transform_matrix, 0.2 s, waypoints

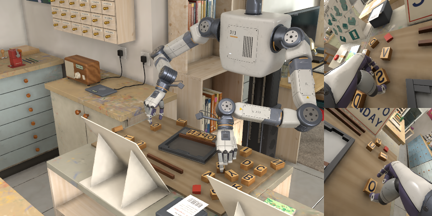R 451 -246 65, 0 0 -100, 100 0 0, 33, tips 15 14 124, 15 80 126, 7 43 74, -10 40 66, -22 39 60. L 538 201 39, 0 0 -100, -77 -64 0, 32, tips 15 -14 124, 15 -78 125, 7 -43 74, -10 -40 66, -21 -39 60. Base. Camera 1596 930 825, -65 -65 -39, -70 72 -2
right matrix: 0.001 1.000 0.005 0.451 1.000 0.000 -0.002 -0.246 -0.002 0.005 -1.000 0.065; gripper: 0.033; thumb: 0.015 0.014 0.124; index: 0.015 0.080 0.126; middle: 0.007 0.043 0.074; ring: -0.010 0.040 0.066; little: -0.022 0.039 0.060
left matrix: 0.641 -0.768 0.002 0.538 -0.768 -0.641 -0.001 0.201 0.002 -0.001 -1.000 0.039; gripper: 0.032; thumb: 0.015 -0.014 0.124; index: 0.015 -0.078 0.125; middle: 0.007 -0.043 0.074; ring: -0.010 -0.040 0.066; little: -0.021 -0.039 0.060
base: 0.000 0.000 0.000

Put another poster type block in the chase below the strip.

right matrix: 0.000 1.000 0.005 0.451 1.000 0.000 -0.002 -0.246 -0.002 0.005 -1.000 0.065; thumb: 0.015 0.014 0.125; little: -0.021 0.039 0.060
left matrix: 0.640 -0.768 0.002 0.538 -0.768 -0.640 -0.001 0.200 0.002 0.000 -1.000 0.037; gripper: 0.024; thumb: 0.015 -0.020 0.124; index: 0.015 -0.072 0.125; middle: 0.007 -0.044 0.073; little: -0.021 -0.039 0.059
